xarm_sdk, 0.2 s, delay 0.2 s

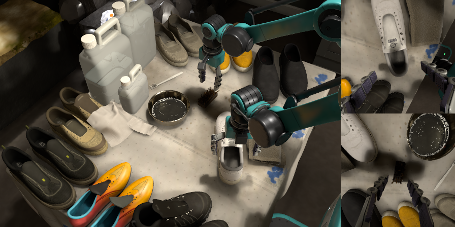R 661 -277 111, 0 0 -100, 99 -16 0, 56. L 432 -28 125, 1 0 -100, -86 -51 -1, 116. Camera 260 542 1033, 37 -51 -78, -83 -55 -4
right.set_servo_cartesian([661.5, -277.4, 110.8, -179.8, 0.1, 80.7])
right.set_gripper_position(413)
left.set_servo_cartesian([431.7, -28.3, 125.5, -179.6, 0.0, -59.4])
left.set_gripper_position(850)

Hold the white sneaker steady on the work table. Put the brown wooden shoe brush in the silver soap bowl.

right.set_servo_cartesian([662.0, -276.7, 102.3, -179.9, 0.0, 82.7])
left.set_servo_cartesian([431.3, -28.4, 125.2, -179.8, 0.1, -59.5])
